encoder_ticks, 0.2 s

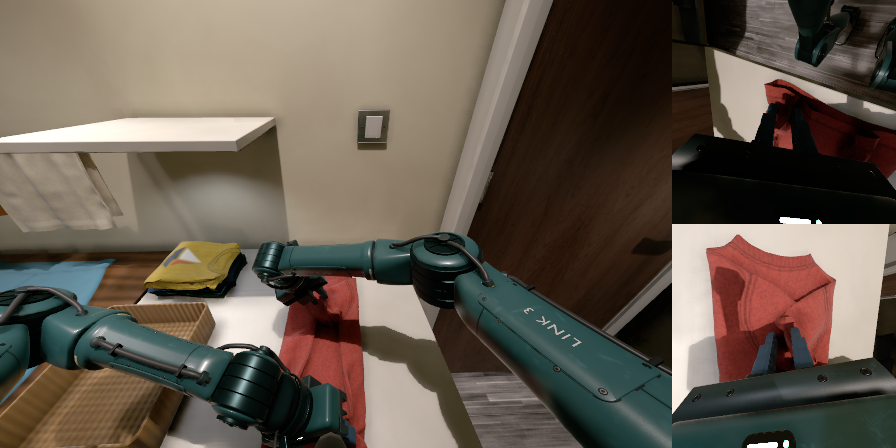R joints 83 -10 -104 62 -115 93 59, 521 35 40, 32 -39 -87, 20 -86 46, 21. L joints 73 35 -104 136 53 -53 -73, 247 -12 32, 0 -53 -85, 1 85 -53, 21. Torso joints 337. Base. Head -1 31. Camera 119 -2 508, 85 -2 -52, -2 -100 0
2998,1936,868,2757,743,3109,2720,21,2873,2447,865,3594,2652,1441,1223,21,337,0,0,2048,2035,2405

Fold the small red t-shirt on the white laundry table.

3011,1938,887,2759,756,3112,2713,24,2900,2457,875,3614,2687,1423,1222,21,337,0,0,2048,2035,2405
